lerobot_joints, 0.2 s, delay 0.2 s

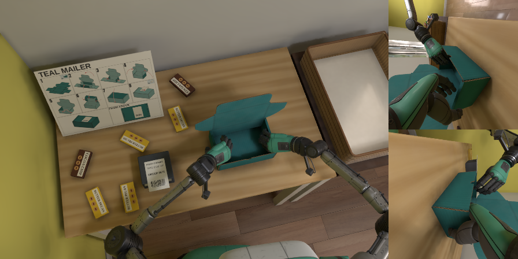R joints 72 55 -80 92 106 -31 -99, 600 -151 836, 68 10 -73, -18 98 -3, 4, tips 15 44 123, 21 63 124, 4 63 124, -12 63 121, -27 63 109. L joints 44 39 -46 116 37 -59 -38, 548 70 890, 66 17 -73, -19 98 5, 42, tips 15 -19 125, 21 -75 125, 4 -75 125, -13 -76 122, -28 -78 110. Torso joints 227. Base. Camera 133 163 2121, 37 -1 -93, -3 -100 0
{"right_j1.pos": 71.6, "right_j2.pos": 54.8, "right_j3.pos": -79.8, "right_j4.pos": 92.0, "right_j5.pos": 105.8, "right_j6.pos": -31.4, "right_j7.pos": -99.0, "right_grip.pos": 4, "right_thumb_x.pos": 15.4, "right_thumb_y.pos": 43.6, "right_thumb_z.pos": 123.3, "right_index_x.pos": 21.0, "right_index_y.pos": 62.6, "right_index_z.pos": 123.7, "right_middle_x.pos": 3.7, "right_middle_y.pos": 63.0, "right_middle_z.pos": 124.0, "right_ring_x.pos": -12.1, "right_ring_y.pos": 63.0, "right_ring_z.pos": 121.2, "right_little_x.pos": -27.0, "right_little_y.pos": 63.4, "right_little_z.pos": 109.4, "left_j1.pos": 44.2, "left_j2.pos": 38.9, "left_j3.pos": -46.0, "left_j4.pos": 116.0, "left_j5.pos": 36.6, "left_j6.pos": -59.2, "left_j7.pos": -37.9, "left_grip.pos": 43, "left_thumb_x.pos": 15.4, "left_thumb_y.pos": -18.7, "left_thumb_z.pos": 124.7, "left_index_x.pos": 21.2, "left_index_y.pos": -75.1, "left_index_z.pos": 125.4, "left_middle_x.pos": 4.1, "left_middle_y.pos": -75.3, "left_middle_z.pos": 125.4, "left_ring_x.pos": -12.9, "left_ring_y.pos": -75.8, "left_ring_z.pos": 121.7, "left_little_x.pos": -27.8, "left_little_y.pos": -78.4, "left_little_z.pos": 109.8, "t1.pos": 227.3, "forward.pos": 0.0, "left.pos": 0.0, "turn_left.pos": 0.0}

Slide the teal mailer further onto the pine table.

{"right_j1.pos": 72.6, "right_j2.pos": 54.1, "right_j3.pos": -81.7, "right_j4.pos": 92.4, "right_j5.pos": 101.6, "right_j6.pos": -30.7, "right_j7.pos": -95.7, "right_grip.pos": 0, "right_thumb_x.pos": 15.4, "right_thumb_y.pos": 65.2, "right_thumb_z.pos": 113.1, "right_index_x.pos": 20.6, "right_index_y.pos": 54.3, "right_index_z.pos": 121.0, "right_middle_x.pos": 4.0, "right_middle_y.pos": 57.0, "right_middle_z.pos": 121.8, "right_ring_x.pos": -11.7, "right_ring_y.pos": 59.7, "right_ring_z.pos": 120.1, "right_little_x.pos": -27.0, "right_little_y.pos": 63.9, "right_little_z.pos": 109.4, "left_j1.pos": 44.3, "left_j2.pos": 39.4, "left_j3.pos": -36.4, "left_j4.pos": 116.2, "left_j5.pos": 47.6, "left_j6.pos": -67.1, "left_j7.pos": -24.0, "left_grip.pos": 75, "left_thumb_x.pos": 15.4, "left_thumb_y.pos": -3.1, "left_thumb_z.pos": 124.7, "left_index_x.pos": 21.2, "left_index_y.pos": -90.2, "left_index_z.pos": 125.4, "left_middle_x.pos": 4.1, "left_middle_y.pos": -89.9, "left_middle_z.pos": 125.4, "left_ring_x.pos": -12.8, "left_ring_y.pos": -91.0, "left_ring_z.pos": 121.6, "left_little_x.pos": -27.7, "left_little_y.pos": -91.3, "left_little_z.pos": 108.7, "t1.pos": 227.0, "forward.pos": -0.2, "left.pos": 0.0, "turn_left.pos": 0.0}
